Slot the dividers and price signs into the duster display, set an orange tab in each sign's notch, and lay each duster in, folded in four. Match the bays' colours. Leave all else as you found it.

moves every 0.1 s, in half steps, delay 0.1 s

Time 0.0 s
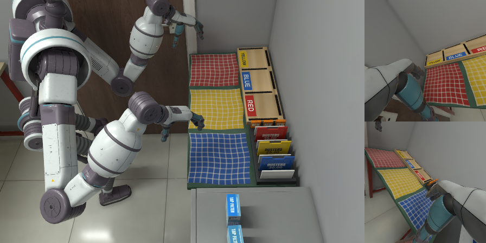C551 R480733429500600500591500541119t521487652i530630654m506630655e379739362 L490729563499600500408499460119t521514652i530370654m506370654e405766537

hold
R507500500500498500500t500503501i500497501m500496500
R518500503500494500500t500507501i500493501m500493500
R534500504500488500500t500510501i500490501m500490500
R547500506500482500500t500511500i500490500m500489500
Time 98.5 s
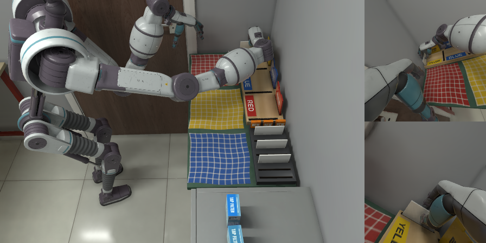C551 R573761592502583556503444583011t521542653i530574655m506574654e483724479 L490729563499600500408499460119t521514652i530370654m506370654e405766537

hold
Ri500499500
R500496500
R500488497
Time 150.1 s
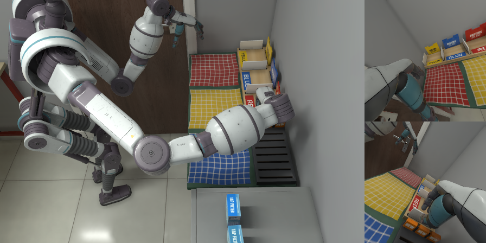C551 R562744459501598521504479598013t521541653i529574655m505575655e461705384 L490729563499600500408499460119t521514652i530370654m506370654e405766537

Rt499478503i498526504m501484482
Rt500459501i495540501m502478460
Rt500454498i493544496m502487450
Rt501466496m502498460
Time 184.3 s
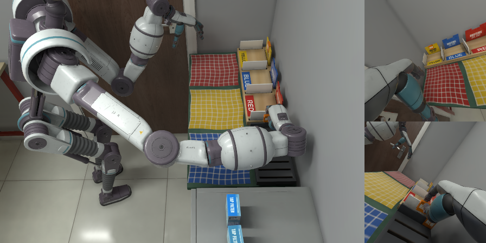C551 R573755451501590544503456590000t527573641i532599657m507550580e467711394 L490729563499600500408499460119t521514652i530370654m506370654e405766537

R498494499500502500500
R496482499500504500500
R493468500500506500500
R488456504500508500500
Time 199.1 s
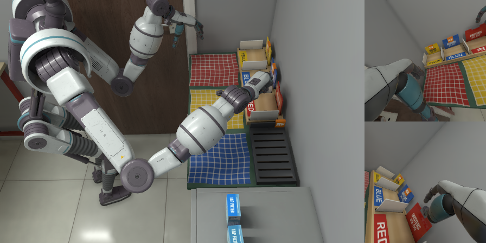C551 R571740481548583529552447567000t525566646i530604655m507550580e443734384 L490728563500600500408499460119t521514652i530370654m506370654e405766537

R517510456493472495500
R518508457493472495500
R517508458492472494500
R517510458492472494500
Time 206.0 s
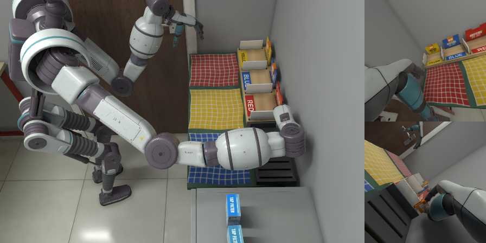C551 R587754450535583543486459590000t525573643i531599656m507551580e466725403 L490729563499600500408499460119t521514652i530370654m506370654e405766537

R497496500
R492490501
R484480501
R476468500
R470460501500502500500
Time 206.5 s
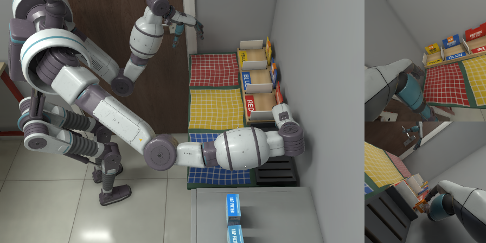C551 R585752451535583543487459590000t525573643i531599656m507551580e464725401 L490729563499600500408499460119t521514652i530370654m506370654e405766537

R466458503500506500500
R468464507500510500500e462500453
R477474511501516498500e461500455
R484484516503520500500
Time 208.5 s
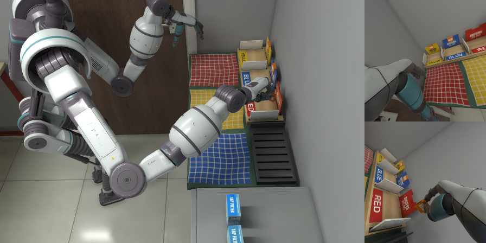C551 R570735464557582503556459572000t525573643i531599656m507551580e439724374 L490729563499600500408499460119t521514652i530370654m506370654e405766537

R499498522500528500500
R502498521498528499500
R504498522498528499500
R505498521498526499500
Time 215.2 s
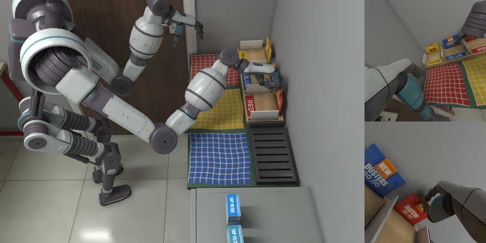C551 R581749489539580455590456498000t527573642i531599656m507550580e458757439 L490729563499600500408499460119t521514652i530370654m506370654e405766537

R499508502
R497508500
R500498500
hold
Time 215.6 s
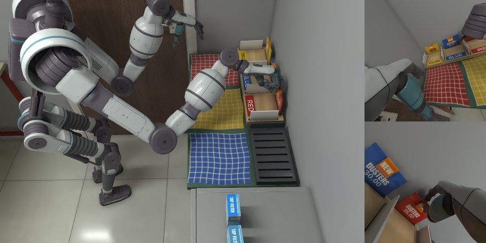C551 R581750489539580455590456498000t527573642i531599656m507550580e458757439 L490729563499600500408499460119t521514652i530370654m506370654e405766537

Rt501503499
hold
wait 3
R498502499
R500504500
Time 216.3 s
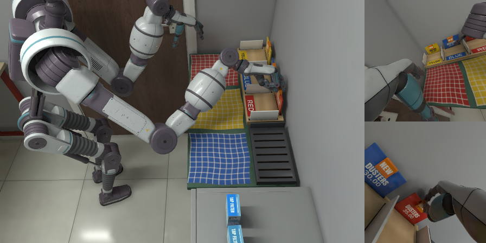C551 R581750489538580455590456498000t528573642i531599656m507550580e458757439 L490729563499600500408499460119t521514652i530370654m506370654e405766537

R500506500
R500508500
R500508500
R500506500
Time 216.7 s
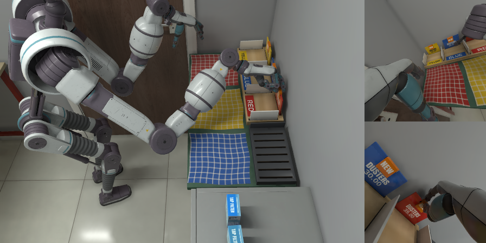C551 R581751488539580455590456498000t528573642i531599656m507550580e457757439 L490729563499600500408499460119t521514652i530370654m506370654e405766537

R499506502
R500506500
R500504500
hold
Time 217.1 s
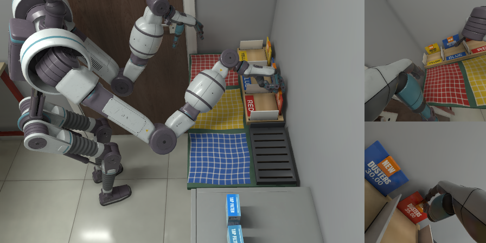C551 R581752489538580455590456498000t528574642i531599656m507550580e457758439 L490729563499600500408499460119t521514652i530370654m506370654e405766537

hold
Rt497488506i500505500
Ri500507500
Rt497488506i500507500
Rt499497502i500503500
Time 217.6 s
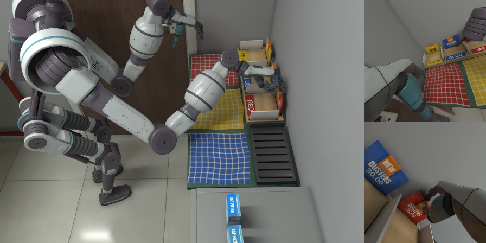C551 R581752489538580455590456498000t526564647i531605656m507550580e457758439 L490729563499600500408499460119t521514652i530370654m506370654e405766537

R500500500t500502499i499501499
Rt501504498i499502499
Rt501504498i499502499
Ri499500499
hold
Ri500498499
hold
Ri500499500
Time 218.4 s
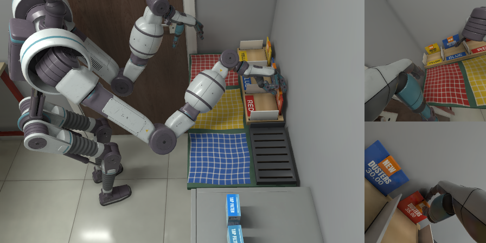C551 R581752489538580455590456498000t526566646i530606654m507550580e457758439 L490729563499600500408499460119t521514652i530370654m506370654e405766537

hold
R500496500
R500492500
R500486500
R500484500
R500480500
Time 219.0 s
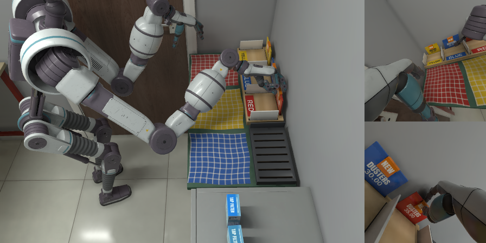C551 R581751489539580455590456498000t526566646i530605655m507550580e457757440 L490729563499600500408499460119t521514652i530370654m506370654e405766537

R500478500
R498476499
R496476499
R490480500
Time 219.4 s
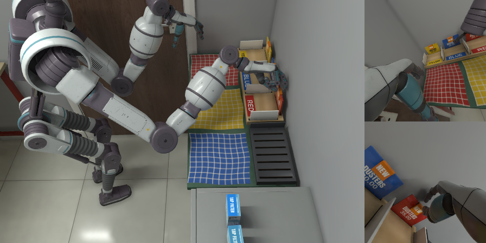C551 R581746489539580455590456498000t526566646i530605655m507550580e459756440 L490729563499600500408499460119t521514652i530370654m506370654e405766537

R484484501
R483488500
R486488500
R489490502
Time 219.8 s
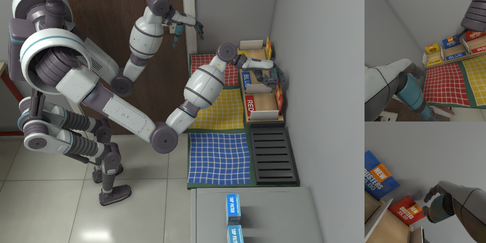C551 R578743489539580455590456498000t526566646i530605655m507550580e459756439 L490729563499600500408499460119t521514652i530370654m506370654e405766537

R492494501
hold
hold
hold
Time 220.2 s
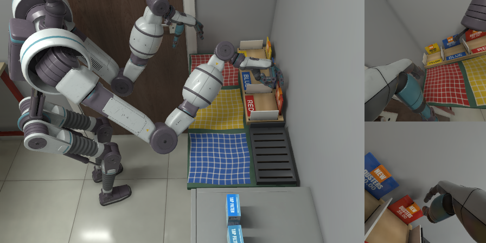C551 R577741489539580455590456498000t526566646i530605655m507550580e458756439 L490729563499600500408499460119t521514652i530370654m506370654e405766537

B500500496
B500500485
B500500470
B500500455
B500500443
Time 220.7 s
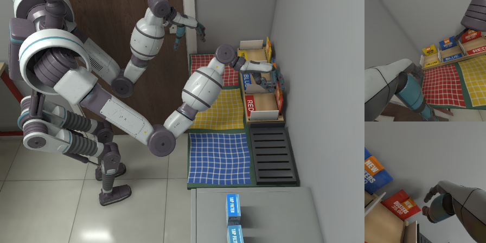C551 R576741479536580453590456494000t526566646i530605655m507550580e456756434 L493729556499600500407499464119t521514652i530370654m506370654e406766534

B500500434
B500500429
B500500429
B500500432
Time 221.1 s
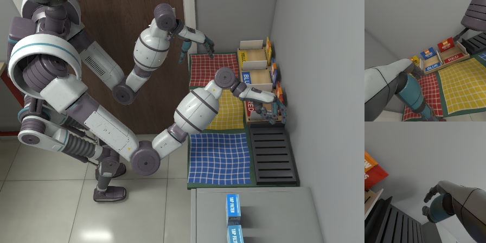C551 R567741434527580447587456478000t526566646i530605655m507550580e440756413 L500729526499600500402499482119t521514652i530370654m506370654e411766521

B500500440
B500500450
B500500464
B500500480
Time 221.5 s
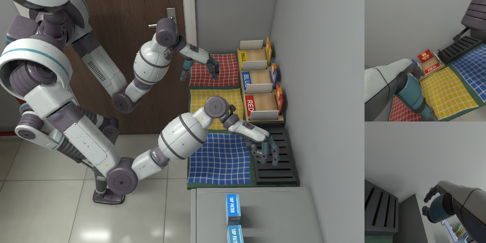C551 R550741393517581443581456462000t526566646i530605655m507550580e422756396 L501729495499600500400499501119t521514652i530370654m506370654e413766507

hold
hold
hold
hold
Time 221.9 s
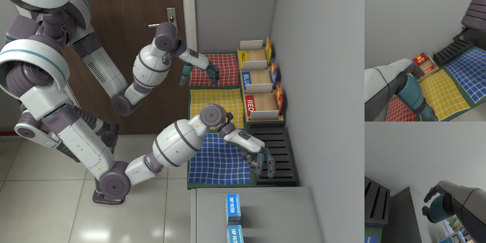C551 R546741386515581443580456459000t526566646i530605655m507550580e418756393 L501729490499600500400499504119t521514652i530370654m506370654e413766504

hold
hold
hold
hold
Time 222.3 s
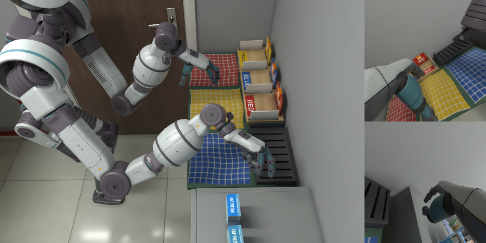C551 R546741386515580443580456459000t526566646i530605655m507550580e418756393 L501729490499600500400499504119t521514652i530370654m506370654e413766504

Rt500499500i500501500
Rt498485506i500507501m500498511
Rt497464510i500511501m500510545
Rt496436508i500519500m499545568
Rt498443502i500517498m501571558
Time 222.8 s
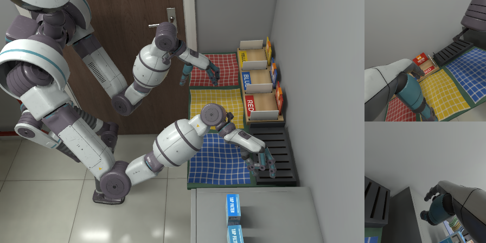C551 R546741386515580443580456459020t523542655i530615656m504551611e418756393 L501729490499600500400499504119t521514652i530370654m506370654e413766504

Rt499459496m501568529
Rt500478495i499503499m497533506
Rm498518500
hold
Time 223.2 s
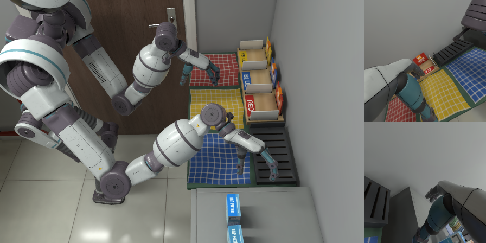C551 R546741386515580443580456459114t522490653i530628654m507621655e418756393 L501729490499600500400499504119t521514652i530370654m506370654e413766504

hold
hold
R496500509502498501500t499505501i500499500m500500499 L502502504t500499500i500501500m500501500e505504513
R492502521506496502500t499509501i500496501m500496499 L505506511t500496501i500504501m500505500e510508527
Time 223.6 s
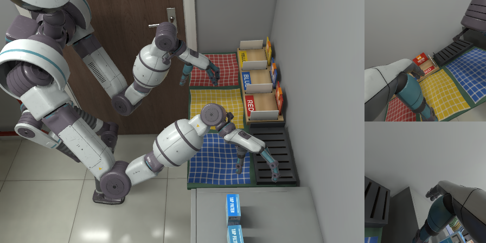C551 R546741386515581443580456459119t522487652i530630654m505630655e418756393 L501729490499600500400499504119t521514652i530370654m506370654e413766504

R487504535508492503500t500512501i500493501m500493500 L509510519t500493501i500507501m500508500e514512539
R483504544511490505500t500511500i500491500m500490500 L513514524t500491501i500509501m500510500e516514546
R479506554513490506500t500511500i500490500m500489500 L515516528t500489500i500510500m500510500e517514556
R477506560515488506500t500510500i500490500m500489500 L515518530t500489500i500510500m500511500e516516563
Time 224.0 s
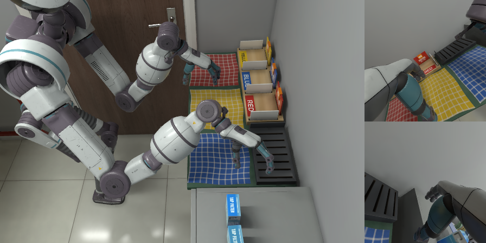C551 R543742394516585449584461462099t522501653i530620655m505621654e417758394 L503731494499600500400499504104t522505653i530380655m506379654e416768512

R476506564515486506500t500511500i500490500m500489500 L517518532t500489500i500510500m500511500e516514568
R475506563517486507500t500511500i500489500m500489500 L517520532t500490500i500510500m500511500e515514569
R476506561517488507500t500511500i500489500m500489500 L517520532t500489500i500511500m500511500e515512569
R476508561517488507500t500511500i500489500m500489500 L517520532t500489500i500510500m500511500e513512571
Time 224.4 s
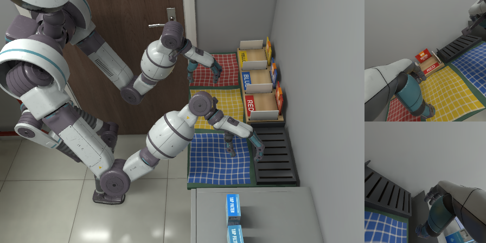C551 R538743408517590461589469466072t521514653i530607654m506607654e416761398 L507735501499600500400499504078t522491653i530393655m506393654e419771526

R476506564517486507500t500509500i500489500m500489500 L517518532t500489500i500510500m500511500e512508572
R476504564516486509500t500501500i500494500m500494500 L516518533t500490500i500510500m500510500e511506571
R476506564514486508500t500501500m500499500 L516520533498500499500t500493500i500505500m500505500e508506572
R476508564517488507500t500498500i500499500m500499500 L517520532t500498500i500504500m500503500e508502572
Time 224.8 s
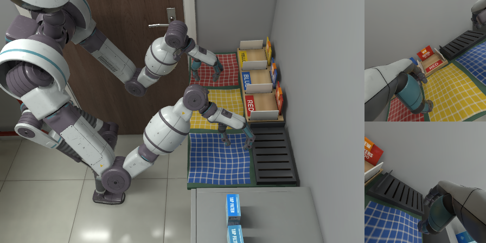C551 R533745423515595473593477473053t521522653i530595655m506596654e415764403 L510739508499600500400499504052t522478653i530406655m506407654e422773542

R478506563517488507500t500502500i500496500m500496500 L517518532t500498500e508498572
R478506563517486507500i500498500m500499500 L515520530t500497499i500505499m500502499e505496572
R476508561517486507500t500507499i500495499m500498499 L516524526t499500500i500501500m500501500e503496571
R476508561517488507500t500502500i500498500m500498500 L515524523t500498500i500502500e503496568
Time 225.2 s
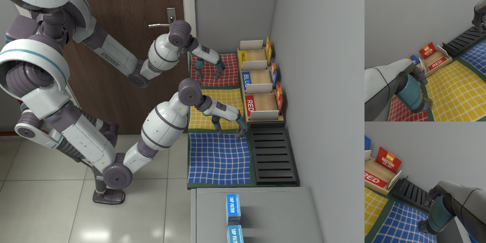C551 R527747437513598486597485480050t522523653i529593655m506594654e415767408 L514744514500600500400500504045t522475653i530410654m506409654e424773557

R479510564514488508500t500502500i500498500m500498500 L513528519t500500501i500499500e500494566
R479512564513488506500t500498501i500501501m500500501 L512532514i500499500e496494564
R482518563510488507500t500499500m500499500 L511534508e494494557
R485524563506490509500m500499500 L509536504e489500536
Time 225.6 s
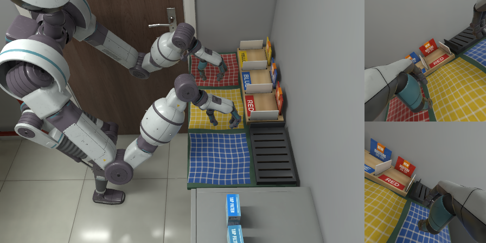C551 R522749451509600497599491487046t521525653i529591655m506592654e414770415 L517750518500600500400500503045t521475654i530409655m506409654e424771572

R488528562503492510500 L509538501
R489532561501492508500 L510540500
R489536556503492507500 L510540500
R491540547501494506500 L510538500501500498500
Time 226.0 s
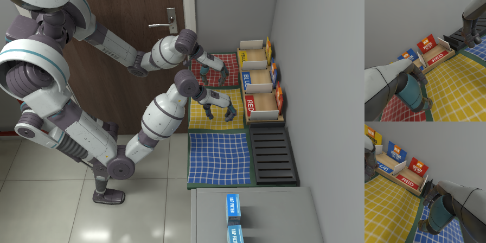C551 R519755465503600500600497494046t521525653i529592655m506591654e414772422 L519758519499600500400499503045t521475654i530409655m506409654e421772577

R494542533499496504500 L507536500
R496542519500498503500 L507530500
R499536509 L506522499
R499528502 L503516500
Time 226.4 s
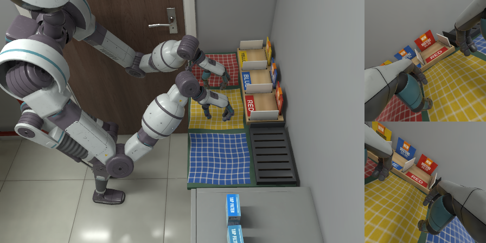C551 R518764471500600500600500496046t521525653i529592655m506591654e412775425 L520765519500600500400500503045t521475654i530409655m506409654e418774577

R500514500
L500504500
hold
hold
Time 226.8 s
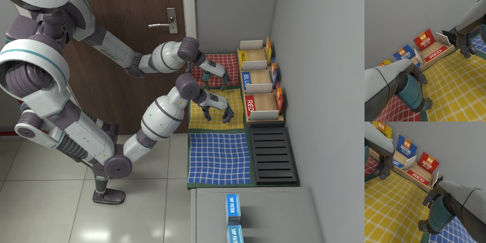C551 R518767471500600500600500496046t521525653i529592655m506591654e409776425 L521767518500600500400500503045t521475654i530409655m506409654e417774577

hold
Le493508478
Le487516456
Le484518447
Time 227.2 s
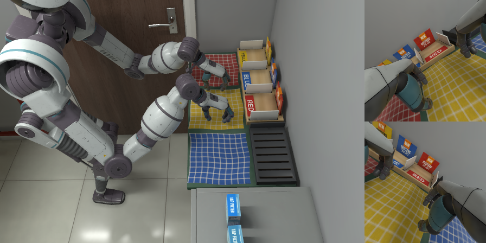C551 R518767471500600500600500496046t521525653i529592655m506591654e409776425 L521767519500600500400500503045t521475654i530409655m506409654e416775576

Le487512459
L500500500
hold
hold
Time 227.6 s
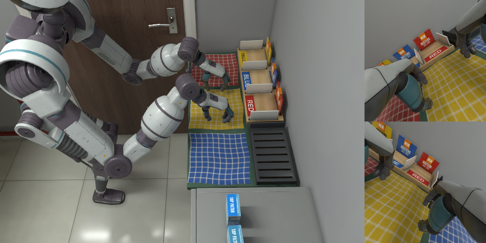C551 R518767471500600500600500496046t521525653i529592655m506591654e409776425 L521767518500600500400500504045t521475654i530409655m506409654e414778568

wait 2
R500502500
R500504500 L500504500e502498514
R500508500 L500508500e504494525
R500510500 L502510501e505494528
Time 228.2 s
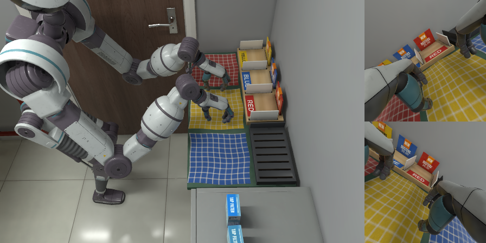C551 R518767471500600500600500496046t521525653i529592655m506591654e409776425 L521767518500600500400500504045t521475654i530409655m506409654e414778569

R500508500 L500508500e505494528
R500508500 L500508500e503494527
R500508500 L500506500e502494521
R500510500 L499508502
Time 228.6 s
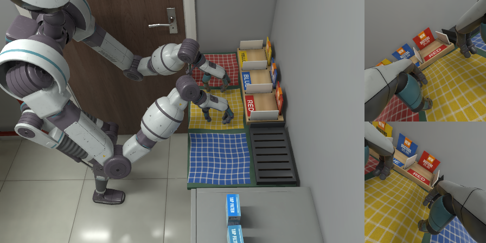C551 R518769471500600500600500496046t521525653i529592655m506591654e408777425 L521769518500600500400500503045t521475654i530409655m506409654e415776575

R500510500 L500510500
R502508501 L500508500
R502508501 L500508500
R500508500 L500508500
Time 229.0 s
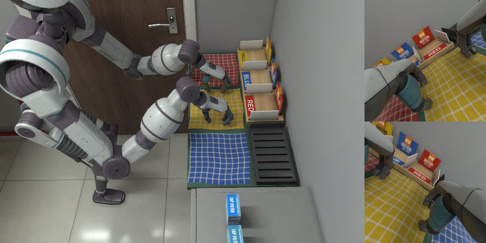C551 R518771471500600500600500496046t521525653i529592655m506591654e407777425 L521771519500600500400500503045t521475654i530409655m506409654e415776576

R499508502 L500508500
R500508500 L498508499
R500508500 L498508499
R500508500 L500508500
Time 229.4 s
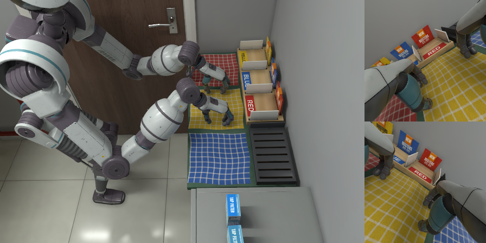C551 R518773471500600500600500496046t521525653i529592655m506591654e406778425 L521773519500600500400500503045t521475654i530409655m506409654e414777576

R500508500 L502508501
R500508500 L500508500
R500500500 L500500500
Lt500501499
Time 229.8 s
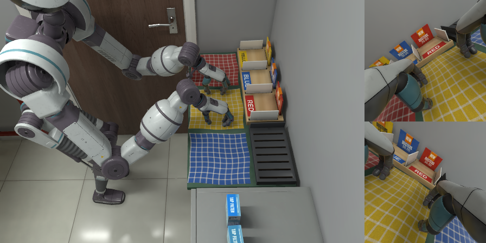C551 R518774471500600500600500496046t521525653i529591655m506591654e406778425 L521774519500600500400500503045t522475654i530409655m506409654e413777577

hold
hold
hold
hold
hold
